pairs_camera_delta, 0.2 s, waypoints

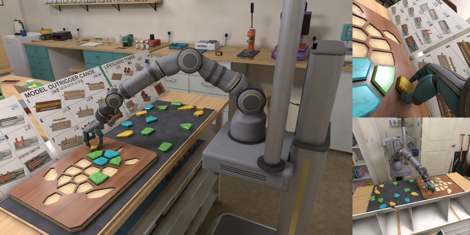R -328 109 1044, 4 90 44, -100 7 -4, 17, tips 12 18 104, 12 58 105, 5 38 53. Base. Camera 589, -4 -90 -44

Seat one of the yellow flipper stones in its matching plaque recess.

position x=+2 y=+5 z=+2 rotation rx=+0.1 ry=+0.2 rz=+0.1 grip=-15 thumb thumb_x=+1 thumb_y=+14 thumb_z=-4 index index_x=+2 index_y=-14 index_z=-4 middle middle_x=+0 middle_y=+0 middle_z=+0 | base forward=+0 left=+0 turn_left=+0.0
